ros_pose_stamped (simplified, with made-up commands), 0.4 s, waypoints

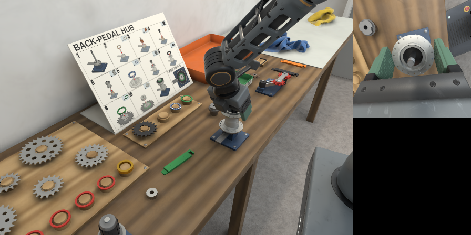R 409 -120 110, -13 -48 -87, -96 26 0, 71. Camera 256 519 548, 38 -71 -59, -89 -46 -2
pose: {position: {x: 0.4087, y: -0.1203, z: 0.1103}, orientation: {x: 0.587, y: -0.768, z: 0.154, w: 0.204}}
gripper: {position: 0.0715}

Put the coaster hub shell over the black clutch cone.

pose: {position: {x: 0.4085, y: -0.1203, z: 0.1081}, orientation: {x: 0.587, y: -0.768, z: 0.154, w: 0.203}}
gripper: {position: 0.0865}
